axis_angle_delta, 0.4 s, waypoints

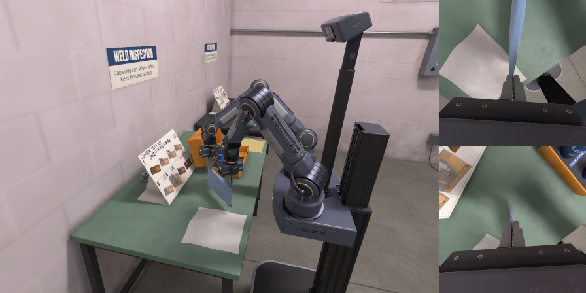R 533 -117 160, 0 0 -100, -71 -70 0, 2. L 387 32 159, 0 1 -100, -71 -71 0, 2. Base. Camera 189 1030 804, 22 -89 -40, -97 -25 2

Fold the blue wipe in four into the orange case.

right position: 0.6 3.6 -0.2; rotation: 0.01 0.00 1.00 12.1; gripper: 0.3
left position: -2.2 0.3 -0.1; rotation: 0.00 0.00 1.00 12.0; gripper: 0.3
base: 0.0 0.0 0.0
